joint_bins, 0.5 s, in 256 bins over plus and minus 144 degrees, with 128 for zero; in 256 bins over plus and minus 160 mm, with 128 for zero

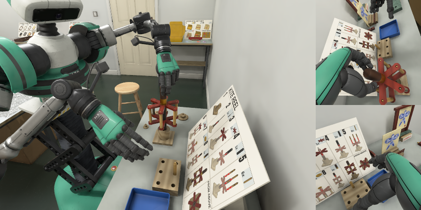R joints 28 43 -14 133 -154 85 -89, 525 -193 225, 42 51 -75, 77 -64 -1, 96, tips 15 -12 123, 21 106 124, 4 106 125, -13 107 122, -28 104 102. L joints 119 46 -102 105 103 -53 1, 510 56 252, -1 1 -100, -55 83 2, 31, tips 15 -24 125, 23 -70 126, 6 -70 125, -10 -40 66, -22 -40 59. Torso joints 220. Base. Camera 722 -513 549, -33 79 -52, 93 37 -3

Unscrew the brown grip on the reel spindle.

128 128 128 128 128 128 128 255 128 128 128 128 128 128 128 128 128 128 128 128 128 128 128 116 117 141 106 145 103 75 53 128 124 128 128 133 128 128 132 128 128 128 128 128 128 128 127 128 128 128
